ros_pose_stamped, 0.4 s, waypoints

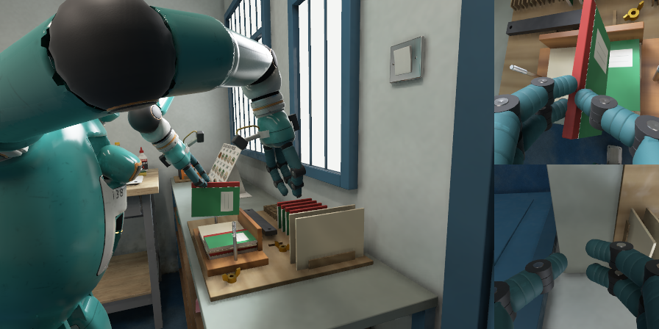R 496 -243 265, 27 0 -96, -6 100 -2, 15, tips 0 -17 145, 12 16 146, -12 16 146. L 349 29 236, 53 37 -76, 9 -92 -39, 0, tips 0 7 143, 12 -8 146, -12 -10 147. Base. Camera 286 -734 392, 24 96 -15, 97 -25 -4
right_pose: {position: {x: 0.4956, y: -0.2435, z: 0.2646}, orientation: {x: -0.031, y: 0.990, z: -0.006, w: 0.134}}
right_gripper: {position: 0.0151}
right_thumb: {thumb_x: 0.0000, thumb_y: -0.0165, thumb_z: 0.1454}
right_index: {index_x: 0.0115, index_y: 0.0157, index_z: 0.1461}
right_middle: {middle_x: -0.0115, middle_y: 0.0155, middle_z: 0.1463}
left_pose: {position: {x: 0.3493, y: 0.0290, z: 0.2358}, orientation: {x: -0.938, y: 0.014, z: -0.280, w: 0.203}}
left_gripper: {position: 0.0000}
left_thumb: {thumb_x: 0.0000, thumb_y: 0.0072, thumb_z: 0.1432}
left_index: {index_x: 0.0115, index_y: -0.0077, index_z: 0.1458}
left_middle: {middle_x: -0.0115, middle_y: -0.0103, middle_z: 0.1472}
base: {forward: 0.0000, left: 0.0000, turn_left: 0.000}

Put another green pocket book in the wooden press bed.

right_pose: {position: {x: 0.4963, y: -0.2429, z: 0.2659}, orientation: {x: -0.031, y: 0.990, z: -0.006, w: 0.135}}
right_gripper: {position: 0.0156}
right_thumb: {thumb_x: 0.0000, thumb_y: -0.0169, thumb_z: 0.1455}
right_index: {index_x: 0.0115, index_y: 0.0161, index_z: 0.1462}
right_middle: {middle_x: -0.0115, middle_y: 0.0159, middle_z: 0.1464}
left_pose: {position: {x: 0.3476, y: 0.0208, z: 0.1594}, orientation: {x: -0.929, y: 0.016, z: -0.292, w: 0.228}}
left_thumb: {thumb_x: 0.0000, thumb_y: -0.0128, thumb_z: 0.1322}
left_index: {index_x: 0.0115, index_y: 0.0115, index_z: 0.1355}
left_middle: {middle_x: -0.0115, middle_y: 0.0170, middle_z: 0.1308}
base: {forward: 0.0001, left: 0.0000, turn_left: 0.000}
